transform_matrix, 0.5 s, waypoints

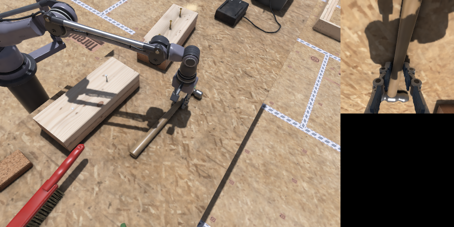R 572 348 19, 0 -1 -100, -97 -25 0, 27. Camera 808 -91 707, -28 46 -85, 75 65 11
matrix: 0.248 -0.969 0.003 0.572 -0.969 -0.248 -0.007 0.348 0.008 -0.001 -1.000 0.019; gripper: 0.027

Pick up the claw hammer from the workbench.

matrix: 0.068 -0.998 0.000 0.573 -0.998 -0.068 -0.004 0.348 0.004 0.000 -1.000 0.017
